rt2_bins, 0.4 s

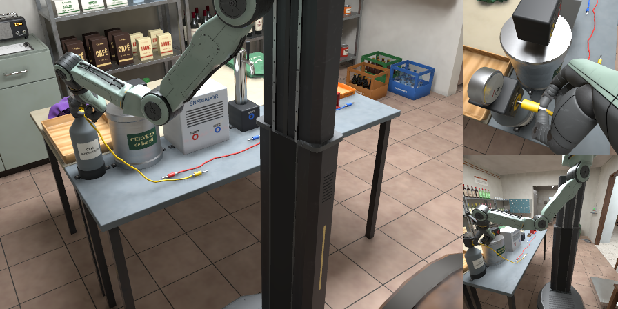R 292 -654 274, 32 -49 -81, -90 11 -42, 0, tips 20 45 127, 24 67 132, 8 54 76, -13 52 67. Base. Camera 770 835 947, -53 -69 -50, -78 63 -4

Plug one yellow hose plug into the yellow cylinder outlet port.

0 126 121 128 128 128 128 255 128 129 128 128 128 128 128 128 128 128 128 128 128 128 128
